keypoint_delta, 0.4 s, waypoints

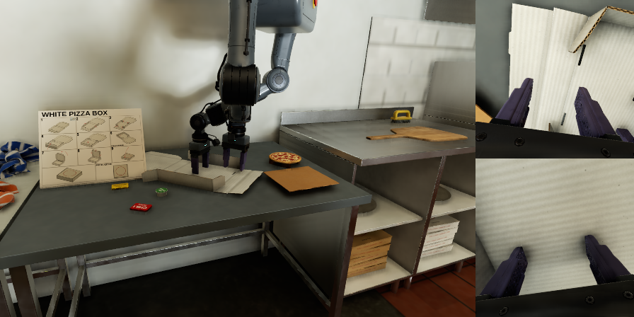R -155 447 1210, 0 100 0, -38 0 -92, 80. L -5 382 1071, -5 100 1, -92 -5 38, 58. Base. Camera 461, 1 31 95, 100 -2 0

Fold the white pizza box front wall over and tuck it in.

R503508500501500499501500499 L581515466504501499504499499 B500500500
